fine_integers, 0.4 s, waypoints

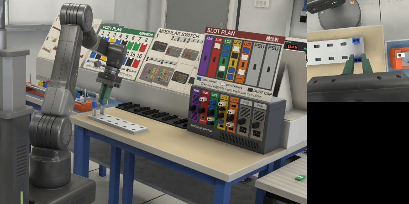R 516 111 76, -34 7 -94, 21 98 0, 18. Base. Camera -1108 -1046 574, 85 47 -24, 50 -86 7
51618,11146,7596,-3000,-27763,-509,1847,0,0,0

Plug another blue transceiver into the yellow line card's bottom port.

51090,7093,10581,-3121,-29009,-351,45,10,-2,3
